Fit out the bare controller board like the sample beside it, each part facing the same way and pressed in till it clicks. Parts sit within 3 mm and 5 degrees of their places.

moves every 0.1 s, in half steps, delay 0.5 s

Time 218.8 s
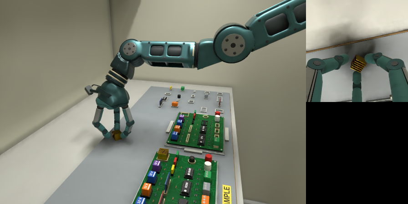C523 R471589404500600500585500553037t500473652i523513653m477513653e549522398

Rt500505500i499500499m500500499
Rm500500499
Rt500505500m500500499
Rt500505500
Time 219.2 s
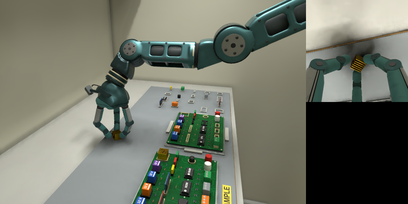C523 R471589404500600500585500553028t500478652i519511653m481511653e549522398

hold
Rt500502499i495497498m505497498
Rt500507496i487493494m513493494
Rt500512492i480489489m520489489
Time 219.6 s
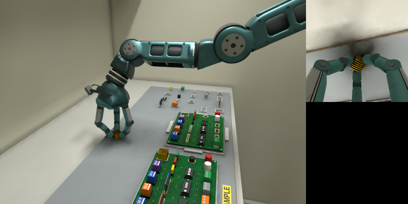C523 R471589404500600500585500553025t500483652i519511653m480511653e549522398

Rt500513492i480489488m520489488
Ri480489489m520489489
Rt500511494m520489489
Ri481490489m520489489
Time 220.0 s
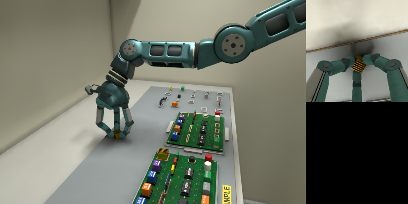C523 R471589404500600500585500553021t500487652i518510652m482511652e549522398

Ri480490489m520490489
R500492500
R500476500
R509456507500504500500
R525442515500510500500t500510495i480490489m520490489
R549446531500520500500i480490489m520490489
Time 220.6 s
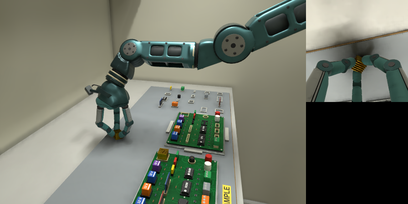C523 R471589404500600500585500553018t500488650i517510651m482510651e549522398

R572462546499530498500i480490489m520490489
R587478555499538498500i480490489m520490489
R591486560499540498500i480490489m520490489
R593492559502538499500i480491489m520490489
